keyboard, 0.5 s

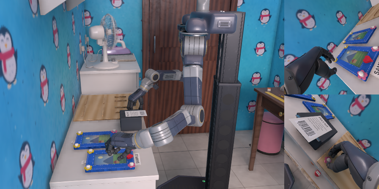R -39 609 1443, 0 100 0, -91 0 -42, 22, tips 15 28 124, 24 66 125, 6 65 126, -10 40 66, -22 39 59. L -103 549 879, -38 91 19, 82 42 -40, 23, tips 15 -28 124, 23 -65 126, 6 -65 125, -10 -40 66, -22 -39 59. Base. Camera 640, 0 33 94, 100 0 0

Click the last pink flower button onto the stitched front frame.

R> f4 x16 thumb 0 5 0 index 0 -6 0 middle 0 -8 -1
